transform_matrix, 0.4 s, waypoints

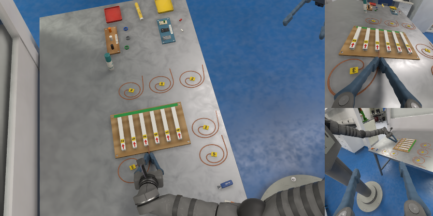R 349 -306 286, 17 89 -43, 98 -21 -6, 124. L 727 274 18, 40 -75 -52, -88 -47 0, 0. Camera 340 752 1326, 28 -45 -85, -91 -42 -8
right matrix: 0.145 0.976 0.165 0.349 0.406 -0.211 0.889 -0.306 0.902 -0.061 -0.427 0.286; gripper: 0.124
left matrix: 0.249 -0.880 0.404 0.727 -0.458 -0.475 -0.752 0.274 0.853 0.002 -0.521 0.018; gripper: 0.000

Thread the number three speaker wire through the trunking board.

right matrix: 0.144 0.976 0.165 0.349 0.406 -0.211 0.889 -0.306 0.902 -0.061 -0.427 0.286
left matrix: 0.413 -0.715 0.564 0.744 -0.414 -0.699 -0.583 0.255 0.811 0.007 -0.585 0.025
